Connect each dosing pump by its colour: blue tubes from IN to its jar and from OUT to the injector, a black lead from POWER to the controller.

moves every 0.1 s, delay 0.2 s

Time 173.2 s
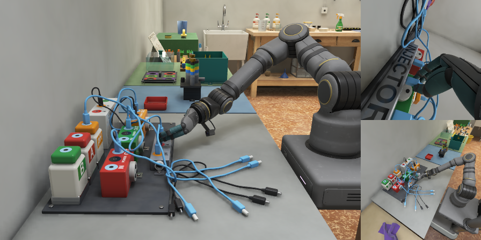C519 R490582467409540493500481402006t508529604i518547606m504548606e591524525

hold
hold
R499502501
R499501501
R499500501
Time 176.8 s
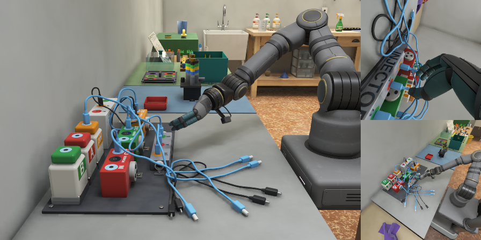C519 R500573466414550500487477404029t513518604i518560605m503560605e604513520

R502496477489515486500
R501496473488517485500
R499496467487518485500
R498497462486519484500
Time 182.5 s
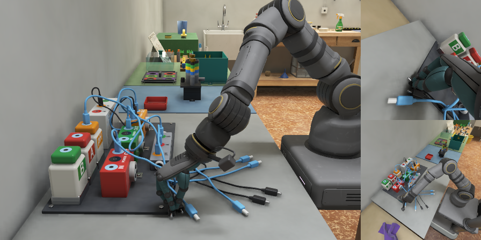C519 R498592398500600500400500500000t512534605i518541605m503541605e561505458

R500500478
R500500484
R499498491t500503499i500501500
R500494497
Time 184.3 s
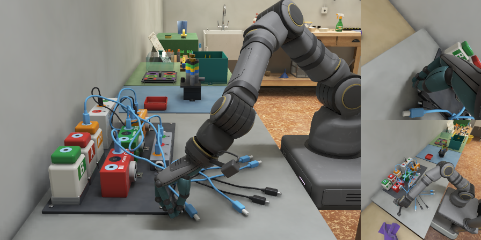C519 R499589390500600500400500500000t512534605i518541605m503541605e559507454

R499475506492498503500t500486500i501518502m500516501
R499468511484498504500t500485500i500518500m500516500
R499479514480500502500i499513499
R499499513480501498500i499507498
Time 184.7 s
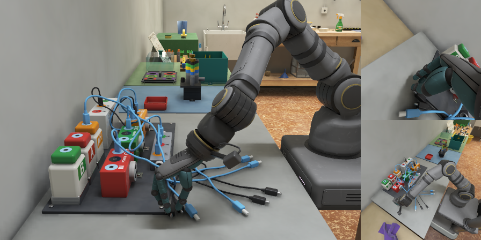C519 R498584391497600493400497499019t512523605i519554607m503555606e562503458

R499512509485502496500t501499500i499502499
R499512505491501496500
hold
hold
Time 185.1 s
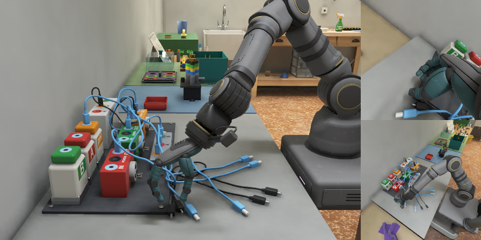C519 R498584394499597475400499500029t512518604i518560605m503560605e564501463

hold
hold
R502494505500503503500
R505488512501506506500
R512485525501510509500
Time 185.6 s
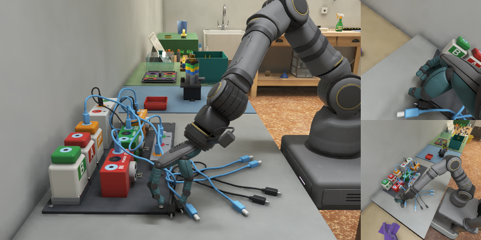C519 R498584394500597474400500500029t512519604i517560605m503560605e564500464

R518485539501513511500
R525488555500516510500
R529492567499518509500
R532496574497521506500
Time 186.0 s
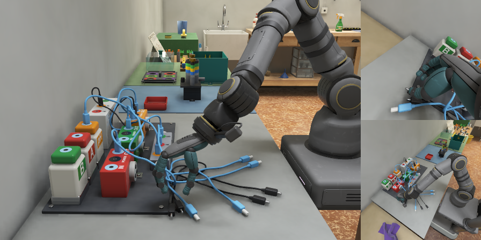C519 R501580401488596476401491511029t512519604i517560605m503560605e576493464

R533499577494523504500
R532503576489526501500
R529508571485527498500
R521515556482526496500
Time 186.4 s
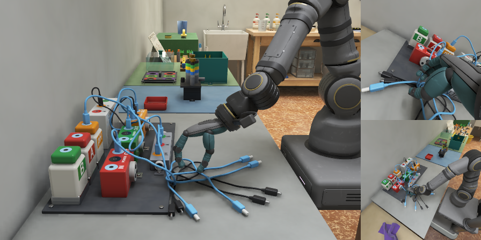C519 R510579423476594475407485532029t512519604i517560605m503560605e595486463

R512521538483523494500
R505518521487516495500
R502512510
hold
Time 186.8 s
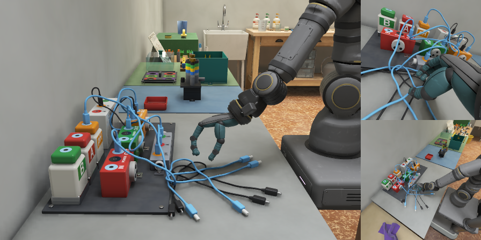C519 R517583439472590466418496557029t512519604i517560605m503560605e601485463

hold
hold
hold
R500496500501495498500
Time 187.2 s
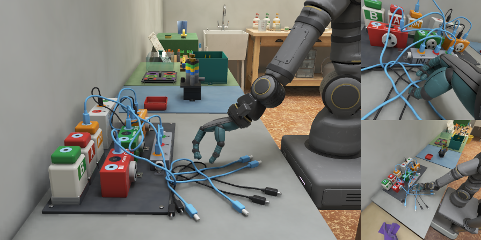C519 R517585441472589464421500562029t512519604i517560605m503560605e600485463

R500492500502490496500
R501490499503486494500
R502491499503485494500
R502493498503486495500
R502495498502487496500
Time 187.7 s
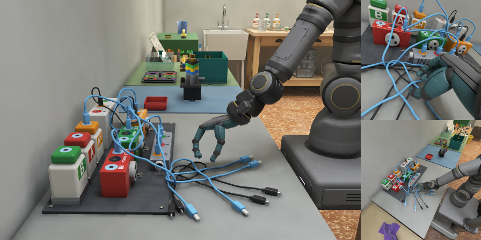C519 R518583441479591463416502554029t512519604i517560605m503560605e603485462

R501496498501489497500
R501496498501490497500
R501496498501492498500
R502497498501492498500
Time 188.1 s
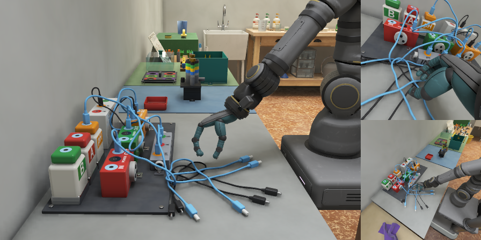C519 R519582440488592463410505542029t512519604i517560605m503560605e605485462

R502498499501493498500
R503498499501493497500
R503498499501493497500
R504498498501492497500
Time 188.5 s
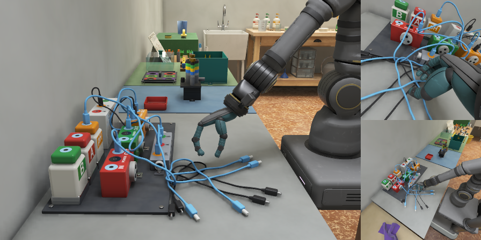C519 R520581439492593463407506535029t512519604i517560605m503560605e605485464

R504497497501491498500
R505497496501490498500
R506497496502489498500
R507498496502488497500
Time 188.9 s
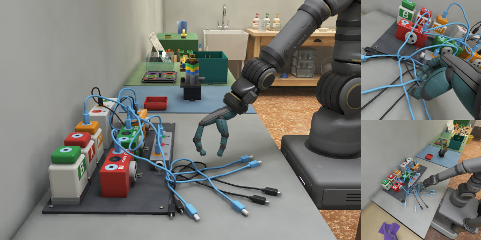C519 R521580438498593464404508527029t512519604i517560605m503560605e606485467

R510497494502485497500
R514497491501480496500
R522497486501473496500e494508548
R529497482501466495500e489515561
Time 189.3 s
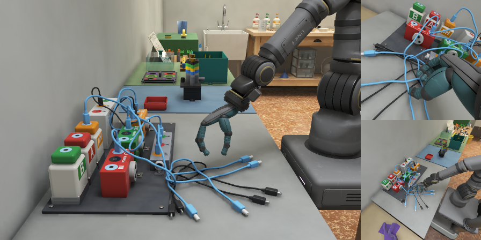C519 R524579437505594466402510514029t512519604i517560605m503560605e606485474

R535499478501460496500e483524570
R538500477500457497500e476534574
R538502477498456498500e468544574
R537503478496456500500e462555570
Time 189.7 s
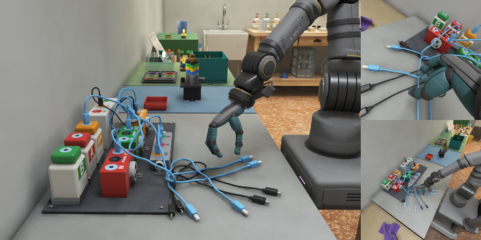C519 R533578431520594472403514479029t512519604i517560605m503560605e602491494

R533505480495457502500e456567565
R529506482493458504500e454577556
R522508486492461504500e457578543
R516510490492466504500e463576531
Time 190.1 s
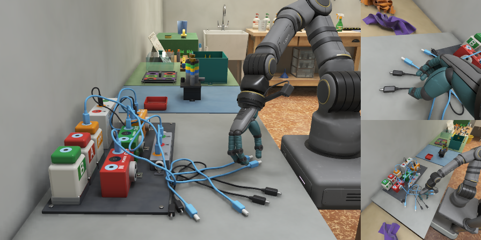C519 R545578425530593481423512437029t512519604i517560605m503560605e590509515

R511513493493473504500e470575522
R507515495494480503500e476575516
R504512497496488502500e484558509
hold
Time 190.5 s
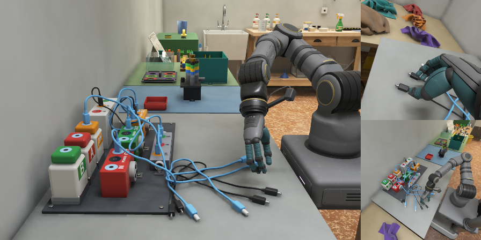C519 R550582422532593485450503413029t512519604i517560605m503560605e580532523

hold
hold
hold
hold
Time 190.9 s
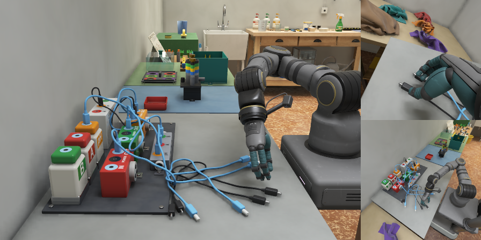C519 R551584421532593485457500410029t512519604i517560605m503560605e578541524

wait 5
R500509500501499502500e499505501
R500519500502498504500e497505499
R500524499502498504500e496506499
R500524499
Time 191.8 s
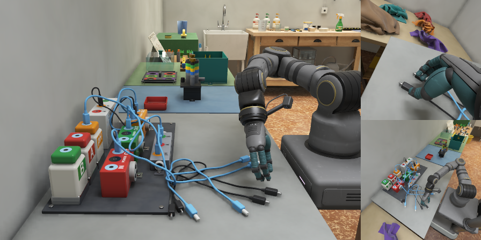C519 R551586421531594486457500410029t512519604i517560605m503560605e577542524

R500519500
R500515500
hold
hold
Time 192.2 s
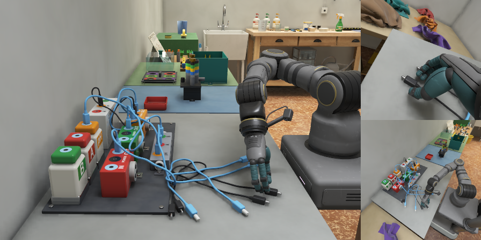C519 R551593421529595487458500409029t512519604i517560605m503560605e576543524

hold
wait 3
Rt500506500i500495500m500495500
hold
Rm500495500
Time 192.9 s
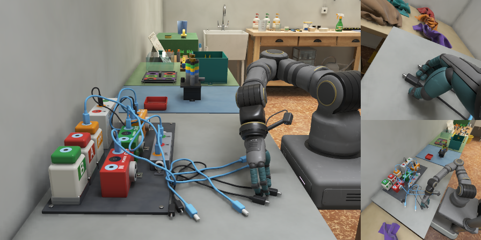C519 R551594421529595487458500409028t512519604i517560605m503560605e576543524

Rt500505500i500495500m500495500
Rt500504500i500495500m500495500
Rt500504500i500495500m500495500
Rt500504500i500495500m500495500
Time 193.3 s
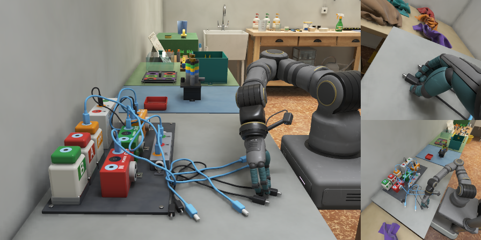C519 R551594421529595487458500409016t513525605i517554605m503553605e576543524

Rt500500499i500499500m500495500
Rm500495500
Rt500504499i500497499m500499499
Rt501511498i500493498m500499499
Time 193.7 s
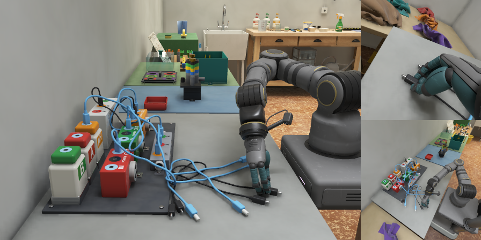C519 R551594421529595487458500409010t513527605i517551606m503548606e576543524

Rt501516496i500490497m500498498
R500494500t502517494i499489496m501496498
R499484501i499489496m501495498
R498467501
